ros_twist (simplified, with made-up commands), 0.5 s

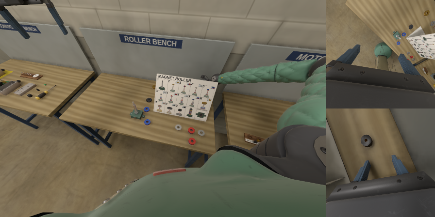R 736 -556 16, 35 39 -85, 74 -67 0, 62. L 686 234 590, 0 0 -100, 0 -100 0, 110. Base. Head -18 53. Camera 134 -26 735, 57 -18 -80, -31 -95 0

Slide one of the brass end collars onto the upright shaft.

right_twist: {linear: {x: -0.019, y: -0.007, z: 0.012}, angular: {x: 0.00, y: -0.01, z: 0.17}}
right_gripper: {position: 0.062}
left_twist: {linear: {x: 0.000, y: 0.000, z: 0.000}, angular: {x: 0.00, y: 0.00, z: 0.00}}
left_gripper: {position: 0.110}
cmd_vel: {linear: {x: 0.000, y: 0.000}, angular: {z: 0.000}}
head: {pan: 0.00, tilt: 0.00}
